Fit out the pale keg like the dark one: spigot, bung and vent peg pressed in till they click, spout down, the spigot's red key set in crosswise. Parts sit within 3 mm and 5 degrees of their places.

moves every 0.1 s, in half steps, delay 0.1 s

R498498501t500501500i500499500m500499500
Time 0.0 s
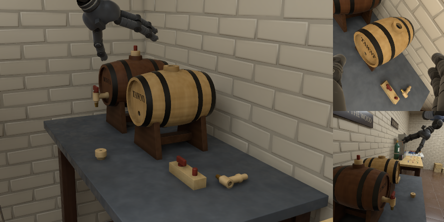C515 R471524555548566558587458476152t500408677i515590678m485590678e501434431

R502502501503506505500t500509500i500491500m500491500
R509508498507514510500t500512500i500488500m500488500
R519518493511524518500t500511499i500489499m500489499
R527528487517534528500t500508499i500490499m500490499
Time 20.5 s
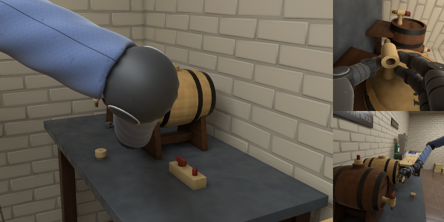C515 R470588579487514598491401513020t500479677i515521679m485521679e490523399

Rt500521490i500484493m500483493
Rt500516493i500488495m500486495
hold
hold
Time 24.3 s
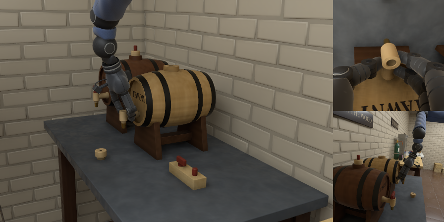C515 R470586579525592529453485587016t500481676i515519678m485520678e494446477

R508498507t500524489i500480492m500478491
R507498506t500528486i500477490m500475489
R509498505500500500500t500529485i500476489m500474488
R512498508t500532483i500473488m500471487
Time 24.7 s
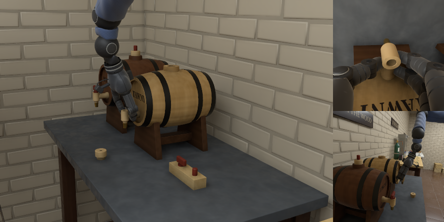C515 R471587580524592529453485587016t500481676i515519678m485520678e494446477

R516498509t500532483
R518498511t500533482m500472488
R521496512e501498498
R525496514e501498498
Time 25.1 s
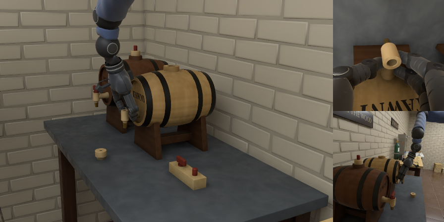C515 R471587580524593529453485587015t500482675i515519677m485520678e495447476

Re501500498
hold
hold
R516496509
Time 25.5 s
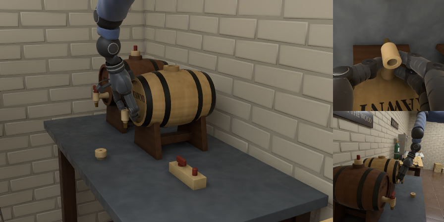C515 R471587580523593529452485587015t500482675i515519677m485520677e495446476

R511496505
R505496504
R500496500
R496496499
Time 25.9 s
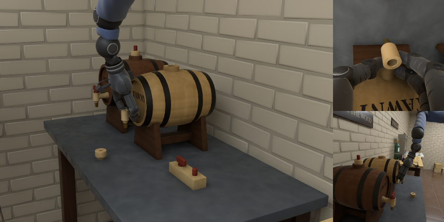C515 R471587580524592530453484587015t500482675i515519677m485520677e495446476

R494496498
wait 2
R496496499t500517493i500486495m500485495
R498496499t500501500i500499500m500499500
Rt500499500i500501500m500501500
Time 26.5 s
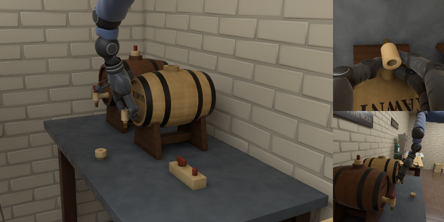C515 R471587580525592530453484587016t500482675i515519678m485520678e495446476

R498494499t500498500i500502500m500502500
R493480494t500497499i500503499m500503499e500486494
R489466488t500492500i500507500m500507500e499470489
R476458481498494501500t500485500i500514499m500513500e498464487
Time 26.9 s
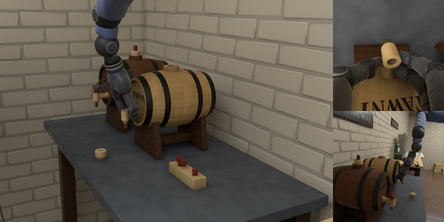C515 R471585580525592530453484587022t500478676i515524678m485523678e494444476

R464460475493488502500t500487501i500513499
R439490466486472504500i500508500m500506500
R422526461479454507500i500501500m500502500e497502510
R428554467479450507500e496518522
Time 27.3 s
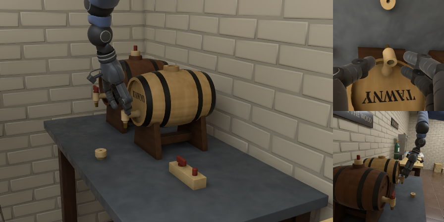C515 R462579574520594527444488582050t500464676i515537678m485535678e494437474

R441566473481454507500i500498500
R456562481485462508500
R465550484488470507500e506554508
R476536489493478504500e509554496
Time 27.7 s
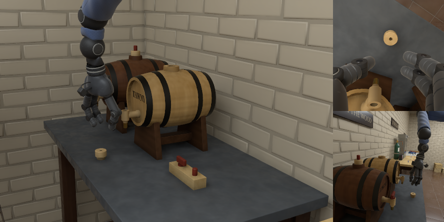C515 R449592567507598519419494559050t500463676i515536678m485535678e493443479

R483522493495486503500e512546489
R490508497
hold
hold
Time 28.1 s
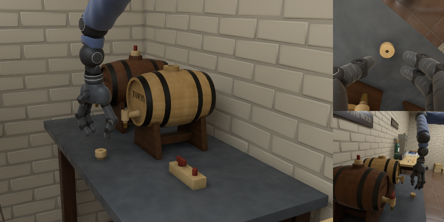C515 R445598565502599515413495549049t500463676i515536678m485535678e494452479

hold
hold
hold
R501514502
R503530503
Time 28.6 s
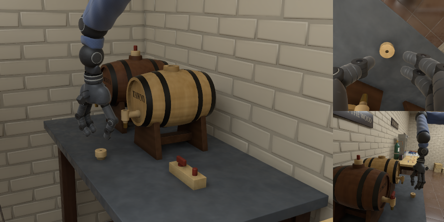C515 R445598565503599515413495550049t500463676i515536678m485535678e494452479

R503544505
R505552506e506564495
R501548502
R502536501e507560483
